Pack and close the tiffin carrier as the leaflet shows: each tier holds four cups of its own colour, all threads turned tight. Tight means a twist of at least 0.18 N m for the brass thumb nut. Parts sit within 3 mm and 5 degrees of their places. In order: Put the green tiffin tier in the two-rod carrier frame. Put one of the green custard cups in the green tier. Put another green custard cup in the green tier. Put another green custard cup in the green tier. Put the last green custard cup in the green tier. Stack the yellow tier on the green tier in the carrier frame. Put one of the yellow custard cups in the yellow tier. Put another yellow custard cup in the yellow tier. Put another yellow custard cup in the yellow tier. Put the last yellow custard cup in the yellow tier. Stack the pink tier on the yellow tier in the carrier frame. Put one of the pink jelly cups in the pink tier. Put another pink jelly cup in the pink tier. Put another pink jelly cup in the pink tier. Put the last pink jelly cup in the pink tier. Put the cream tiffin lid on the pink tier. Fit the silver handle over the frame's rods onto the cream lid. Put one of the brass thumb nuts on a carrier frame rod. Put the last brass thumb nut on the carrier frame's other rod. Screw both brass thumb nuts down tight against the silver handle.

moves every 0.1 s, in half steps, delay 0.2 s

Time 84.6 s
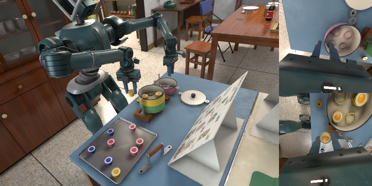C534 R478630443499600500596501472035e430556389 L538645505500600499439500420027e525575579

R570502544501492497500
R554500530499494498500
R533500513499496498500
R516502506
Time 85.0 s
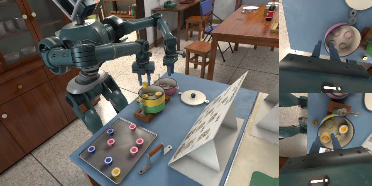C534 R496629457499600500598501480035e446558403 L538646505500600499439500420027e525575579

hold
hold
hold
hold
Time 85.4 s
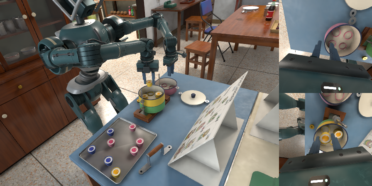C534 R501630459500600500598500482035e449559407 L538645505500600499439500420027e525575579

hold
R500502500
R502508499501498502500
R501520497
R499530498
R500538500
R500544500
